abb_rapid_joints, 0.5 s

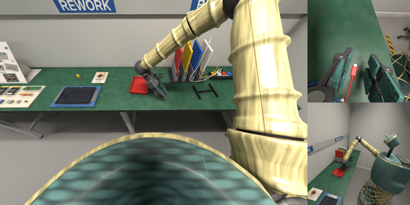R joints 120 7 43 106 -59 -85 6, 598 -66 51, -25 -59 -77, -92 39 0, 32. Torso joints 550. Base. Camera 123 -1 609, 58 0 -81, 0 -100 0
MoveAbsJ [120.1,7.1,43.1,106.1,-58.8,-85.0,5.7], vmax, fine, tool0;
g_MoveTo 31.6;
Set_torso [550.3];
Set_base [0.0,0.0,0.0];

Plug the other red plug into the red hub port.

MoveAbsJ [119.8,6.7,42.6,106.5,-59.9,-84.0,5.7], vmax, fine, tool0;
g_MoveTo 18.7;
Set_base [0.1,0.0,0.0];
